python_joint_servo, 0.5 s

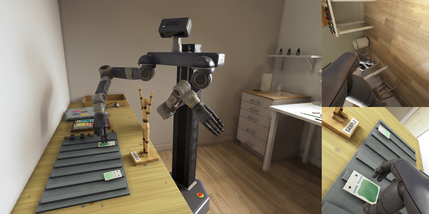R joints 59 86 -116 97 104 -29 -31, 469 -179 55, 1 2 -100, 56 83 3, 57, tips 15 11 124, 24 83 126, 6 82 125, -10 40 66, -22 39 59. L joints -69 45 81 135 -95 -94 -35, 199 341 186, -70 29 -65, -58 -76 29, 96, tips 15 12 123, 21 -106 124, 4 -106 125, -13 -107 122, -28 -104 102. Torso joints 516. Base. Camera 1054 718 533, -74 -61 -27, -64 77 1
right.servo_j([1.029, 1.509, -2.027, 1.689, 1.812, -0.503, -0.543])
right.gripper.move(0.057)
right.move_thumb(0.015, 0.011, 0.124)
right.move_index(0.024, 0.083, 0.126)
right.move_middle(0.006, 0.082, 0.125)
right.move_ring(-0.010, 0.040, 0.066)
right.move_little(-0.022, 0.039, 0.059)
left.servo_j([-1.203, 0.791, 1.409, 2.357, -1.662, -1.634, -0.614])
left.gripper.move(0.096)
left.move_thumb(0.015, 0.012, 0.123)
left.move_index(0.021, -0.106, 0.124)
left.move_middle(0.004, -0.106, 0.125)
left.move_ring(-0.013, -0.107, 0.122)
left.move_little(-0.028, -0.104, 0.102)
torso.move(0.516)
base.move(0.000, 0.000, 0.000)

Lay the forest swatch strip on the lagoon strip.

right.servo_j([1.002, 1.499, -2.046, 1.680, 1.797, -0.472, -0.535])
right.move_middle(0.006, 0.083, 0.125)
right.move_little(-0.021, 0.039, 0.059)
left.servo_j([-1.199, 0.793, 1.404, 2.357, -1.666, -1.634, -0.618])
torso.move(0.514)
